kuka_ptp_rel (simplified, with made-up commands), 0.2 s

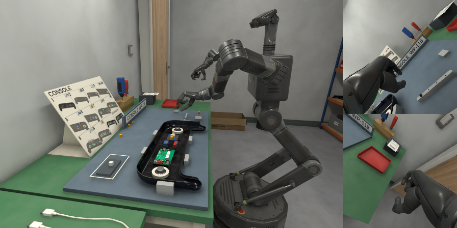R joints 92 78 -76 129 -111 76 -128, 419 -306 168, 0 0 -100, 100 0 0, 24, tips 16 20 106, 17 75 107, 6 43 74, -10 40 66, -22 39 59. L joints -62 137 35 132 0 -76 114, 494 206 96, 58 16 -80, -82 17 -55, 8, tips 15 -31 124, 15 -64 125, 7 -44 74, -10 -40 66, -22 -39 59. Torso joints 277. Base. Camera 353 1298 428, 16 -93 -32, -98 -17 1

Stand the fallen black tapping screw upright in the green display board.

R: GRIP(24.9)
L: PTP_REL {A1 3.17, A2 -0.70, A3 1.36, A4 -0.33, A5 10.39, A6 5.84, A7 -1.90}
L: GRIP(7.6)
